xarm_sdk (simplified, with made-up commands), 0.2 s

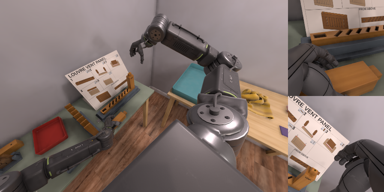R 518 -351 1157, 14 1 -99, 99 9 14, 66, tips 13 0 104, 17 79 106, 4 79 105, -11 79 102, -23 77 91. L 452 -104 831, 14 -66 -74, -98 -20 -1, 57, tips 13 -4 105, 18 -74 105, 3 -74 105, -10 -75 102, -23 -76 91. Base. Head -41 50. Camera 111 -52 1435, 48 -42 -77, -65 -76 0
right.set_servo_cartesian([518.0, -351.5, 1157.2, 172.1, 0.1, 95.0])
right.set_gripper_position(699)
right.move_thumb(12.9, -0.2, 104.5)
right.move_index(17.2, 78.9, 105.5)
right.move_middle(3.5, 78.5, 105.5)
right.move_ring(-10.6, 79.1, 102.4)
right.move_little(-22.9, 76.8, 91.0)
left.set_servo_cartesian([452.0, -103.8, 831.1, -179.6, -42.0, -78.7])
left.set_gripper_position(601)
left.move_thumb(12.6, -4.3, 104.7)
left.move_index(17.7, -73.6, 105.1)
left.move_middle(3.5, -74.0, 105.3)
left.move_ring(-10.4, -74.7, 102.2)
left.move_little(-23.3, -76.0, 91.4)
base.move(0.0, 0.0, 0.0)
head.move(-40.9, 50.2)

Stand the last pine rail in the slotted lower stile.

right.set_servo_cartesian([518.3, -351.8, 1157.0, 172.1, 0.1, 95.0])
right.set_gripper_position(703)
right.move_thumb(13.1, -0.8, 104.8)
right.move_index(17.2, 79.3, 105.5)
right.move_middle(3.5, 79.0, 105.4)
right.move_ring(-10.6, 79.7, 102.4)
right.move_little(-23.6, 79.5, 89.5)
left.set_servo_cartesian([451.8, -104.5, 830.3, -179.9, -42.2, -78.0])
left.set_gripper_position(597)
left.move_thumb(12.7, -5.1, 104.6)
left.move_index(17.6, -71.8, 105.1)
left.move_middle(3.5, -72.6, 105.3)
left.move_ring(-10.4, -73.2, 102.2)
left.move_little(-23.3, -74.0, 91.6)
base.move(-0.1, 0.2, 0.0)
